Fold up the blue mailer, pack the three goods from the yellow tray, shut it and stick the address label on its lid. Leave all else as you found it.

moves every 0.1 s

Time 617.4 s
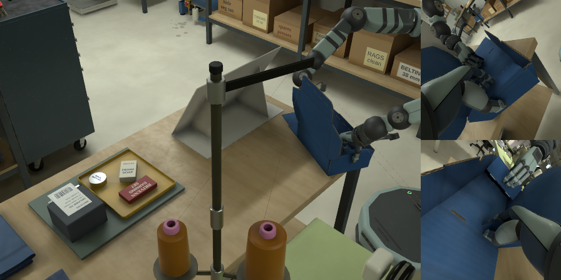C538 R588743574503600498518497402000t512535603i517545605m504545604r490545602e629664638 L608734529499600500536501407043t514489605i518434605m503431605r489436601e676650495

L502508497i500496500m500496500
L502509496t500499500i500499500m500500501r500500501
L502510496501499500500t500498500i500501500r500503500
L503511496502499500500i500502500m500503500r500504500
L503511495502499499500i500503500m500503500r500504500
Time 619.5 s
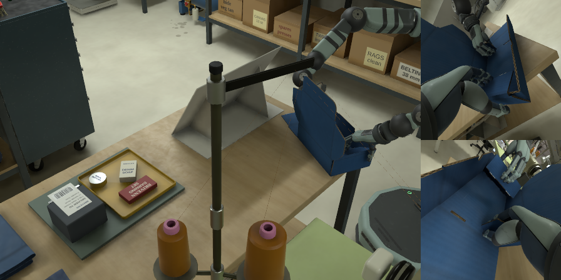C538 R588743573503600498518497402000t512535603i517545605m504545604r490546602e629664638 L617733531494600505577508436066t513499605i518422606m504419606r489419602e688645484

L511498505499486499500t500504500i500496500m500494499r500495500e504496498
L512498507499484499500t500504500i500496500m500498500
L512498508499485500500m500499500r500497500
L510498508499486500500t500501500i499500500m500502501r500498500
L507498507500488500500t500498500i500501500m500501501r500505500
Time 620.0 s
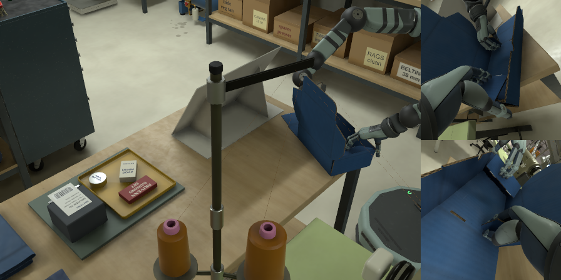C538 R588743573503600498518497402000t512535603i518544605m504545604r489547602e629664638 L623732534494600502591506460078t513506605i518416605m504414605r489411602e689642485

L503499506500492500500t500491502i500505501m500504501r500510500
L501499505500495500500t500481502i500511501m500507500
L501500504500495500500t501468500i499518501m500511500r500507501
L500499504t503460496i499520500m500511500
L498499503500499501500t503468495
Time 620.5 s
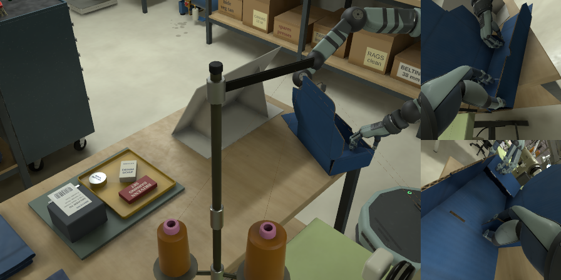C538 R587743573503600498518497402000t512535603i518545605m504545604r490546602e629664638 L624732536494600502595506470045t512486607i517432607m504423605r490420602e687640487

L497500501500502501500t504467482i500525492m500523496r500504500
L497500500501504501500t502482489i500521493m500521497r500506500
L497500499501506501500t501494495i500512496
L497500499501507501500t498510503i501498500m500499501
L498500499500506501500t497526505i501485502m500487502r500502500
